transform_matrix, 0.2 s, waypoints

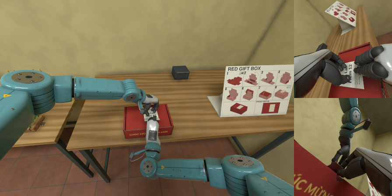R 526 29 98, 89 3 -45, 45 -4 89, 0, tips 16 39 124, 17 50 125, 6 44 64. L 574 39 96, 0 0 -100, -73 68 0, 25, tips 15 -27 124, 21 -67 125, 4 -68 126. Base. Head 7 43. Camera 150 10 591, 73 9 -68, 12 -99 0
right matrix: -0.005 0.448 0.894 0.526 0.999 -0.039 0.025 0.029 0.046 0.893 -0.447 0.098; gripper: 0.000; thumb: 0.016 0.039 0.124; index: 0.017 0.050 0.125; middle: 0.006 0.044 0.064
left matrix: -0.684 -0.729 0.000 0.574 -0.729 0.684 0.003 0.039 -0.003 0.002 -1.000 0.096; gripper: 0.025; thumb: 0.015 -0.027 0.124; index: 0.021 -0.067 0.125; middle: 0.004 -0.068 0.126
base: 0.000 0.000 0.000
head: 0.118 0.745

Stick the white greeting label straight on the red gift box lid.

right matrix: -0.005 0.448 0.894 0.526 0.999 -0.039 0.026 0.029 0.046 0.893 -0.447 0.099; thumb: 0.018 0.048 0.122; index: 0.017 0.046 0.124
left matrix: -0.684 -0.729 -0.001 0.573 -0.729 0.684 0.003 0.039 -0.002 0.003 -1.000 0.095; gripper: 0.026; thumb: 0.015 -0.026 0.124; index: 0.021 -0.067 0.126
head: 0.116 0.743
